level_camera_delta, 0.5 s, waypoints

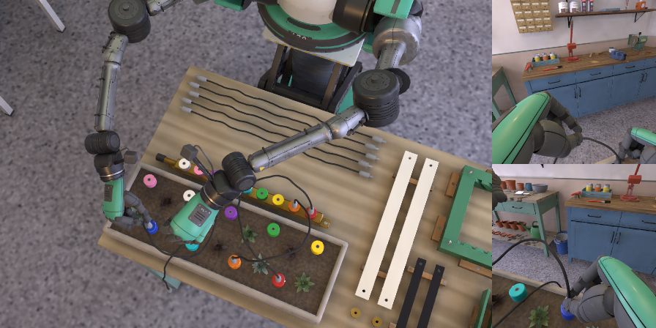R -338 1268 345, 53 81 -27, -40 -4 -92, 0, tips 16 37 125, 17 52 126, 7 44 68, -10 42 60, -22 40 55. L -249 1122 295, -60 80 7, 38 21 90, 0, tips 14 -41 124, 18 -53 125, 6 -44 68, -10 -42 61, -22 -40 55. Base. Camera 1413, -6 93 36, 100 7 0

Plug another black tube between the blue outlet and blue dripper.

R500500501503499501500t500510497i501491497m500500500r500500499l501500500 L498503497500500500500t501496498i500504499m500500501r500500500l500500500 B500500500
